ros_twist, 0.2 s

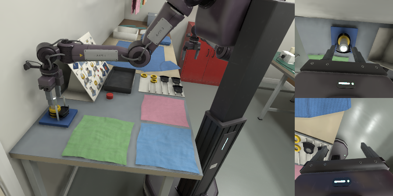R 495 -213 148, 0 0 -100, 0 -100 0, 110. L 222 717 114, 0 1 -100, 88 -48 0, 58. Base. Camera -538 678 606, 73 -41 -55, -42 -90 12

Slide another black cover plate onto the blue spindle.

right_twist: {linear: {x: 0.000, y: 0.000, z: 0.000}, angular: {x: 0.00, y: 0.00, z: 0.00}}
right_gripper: {position: 0.110}
left_twist: {linear: {x: -0.031, y: -0.120, z: 0.046}, angular: {x: -0.03, y: -0.02, z: -0.51}}
left_gripper: {position: 0.058}
cmd_vel: {linear: {x: 0.000, y: 0.000}, angular: {z: 0.00}}
